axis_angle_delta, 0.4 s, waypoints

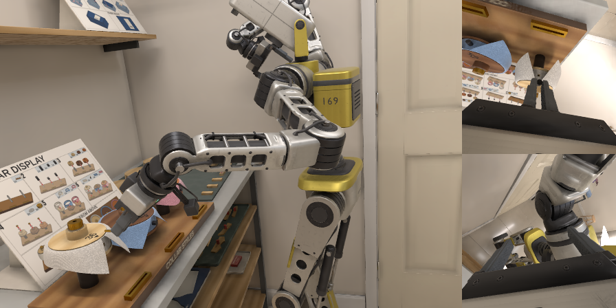R 175 -161 393, -72 -24 -64, -69 19 70, 110. L 209 683 167, 69 15 -71, -21 98 0, 10. Base. Camera -328 1139 467, 49 -84 -26, -87 -47 -11

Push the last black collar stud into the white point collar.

right position: 0.0 0.0 0.0
left position: -0.1 -0.1 -1.0; rotation: 0.93 0.10 0.34 0.1; gripper: 0.0
base: 0.0 0.0 0.0
